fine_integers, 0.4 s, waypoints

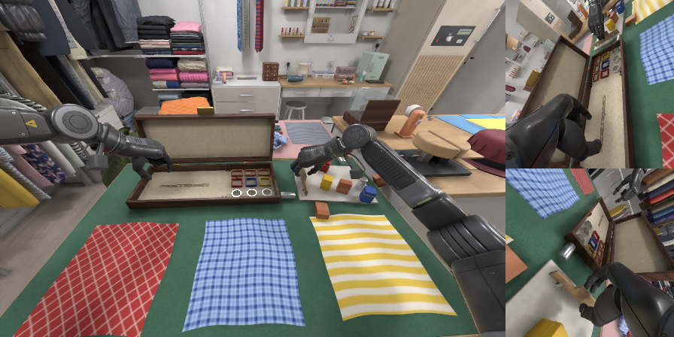R 637 -224 852, 37 -4 -93, 10 100 0, 27, tips 15 26 124, 23 68 125, 6 68 125, -10 40 66, -22 39 60. L 569 259 927, 15 10 -98, -57 82 -1, 26, tips 15 -19 124, 15 -75 125, 6 -43 74, -10 -40 66, -21 -39 59. Base. Head -3 30. Camera 171 -4 1269, 77 -4 -64, -5 -100 1
63742,-22445,85165,1342,27567,-304,2698,1521,2576,12393,2341,6756,12501,644,6791,12480,-1005,4000,6593,-2156,3887,5955,56909,25867,92735,-8946,28325,712,2570,1460,-1855,12425,1512,-7503,12541,618,-4347,7439,-1019,-4010,6632,-2135,-3917,5946,0,0,0,-508,5239

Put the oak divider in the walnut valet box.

63748,-22458,85175,1344,27568,-301,1403,1535,3149,12424,2352,5871,12575,642,5871,12558,-1012,4007,6620,-2149,3889,5989,56920,25863,92720,-8946,28327,715,2549,1477,-1891,12428,1507,-7464,12538,613,-4338,7438,-1035,-4069,6639,-2109,-3920,5951,-10,-15,0,-504,5239
